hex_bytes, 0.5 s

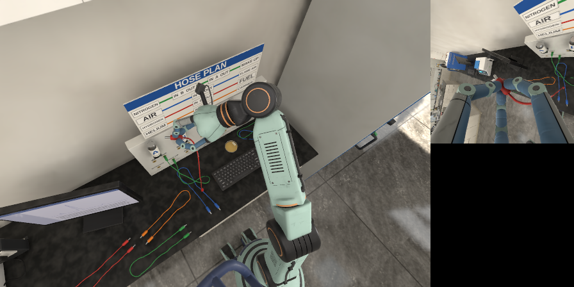R -96 476 272, -80 60 -2, 60 80 2, 8, tips 0 -10 143, 12 5 144, -12 5 144. Base. Camera 1216, 1 89 46, 100 -1 0

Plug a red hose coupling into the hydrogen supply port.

5716B6A1E87363F673FFF8007F18007F28067F581080C7F3800800800
